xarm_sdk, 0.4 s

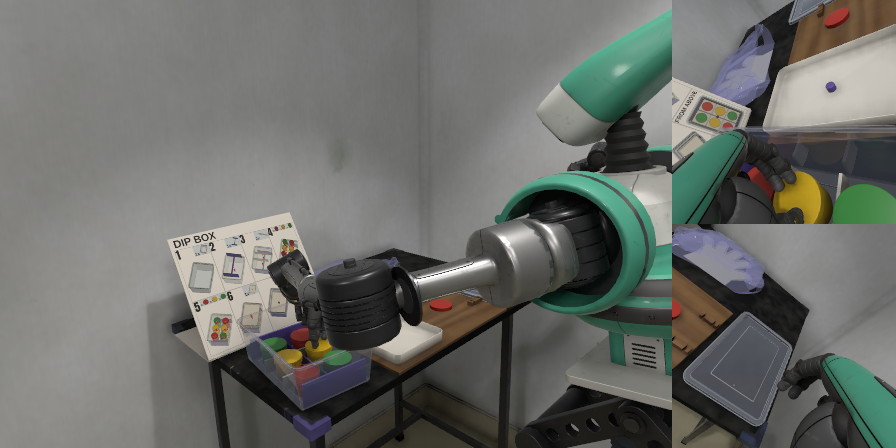R 352 -387 997, 1 0 -100, 100 1 1, 66, tips 15 6 125, 24 88 126, 6 87 126, -10 40 66, -22 39 60. L 534 284 853, -1 1 -100, -57 82 1, 23, tips 15 -27 124, 24 -65 125, 6 -66 125, -10 -40 66, -21 -39 60. Base. Camera -221 845 1341, 74 -62 -24, -65 -76 -5
right.set_servo_cartesian([352.3, -386.6, 997.2, 179.3, 0.2, 90.6])
right.set_gripper_position(586)
right.move_thumb(15.3, 6.1, 124.7)
right.move_index(24.0, 87.5, 125.9)
right.move_middle(6.3, 87.2, 125.7)
right.move_ring(-9.9, 40.1, 66.2)
right.move_little(-21.5, 38.6, 59.6)
left.set_servo_cartesian([533.6, 284.3, 852.9, 179.3, -0.1, -144.9])
left.set_gripper_position(201)
left.move_thumb(15.0, -27.5, 124.4)
left.move_index(23.6, -64.9, 125.3)
left.move_middle(6.2, -65.5, 125.2)
left.move_ring(-9.9, -40.1, 66.5)
left.move_little(-20.9, -39.0, 59.5)
base.move(0.0, 0.0, 0.0)

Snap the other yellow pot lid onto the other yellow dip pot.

right.set_servo_cartesian([353.5, -385.9, 998.0, 179.4, 0.3, 90.6])
right.set_gripper_position(587)
right.move_thumb(15.4, 6.3, 124.7)
right.move_index(24.1, 87.4, 125.9)
right.move_middle(6.3, 87.3, 125.7)
right.move_little(-21.3, 38.6, 59.7)
left.set_servo_cartesian([533.7, 285.4, 862.3, 179.1, -0.3, -144.9])
left.set_gripper_position(208)
left.move_thumb(15.1, -28.0, 124.6)
left.move_index(23.7, -66.0, 126.0)
left.move_middle(6.2, -65.8, 125.9)
left.move_ring(-9.9, -40.3, 66.6)
left.move_little(-21.1, -39.1, 58.8)
base.move(0.1, -0.1, 0.0)
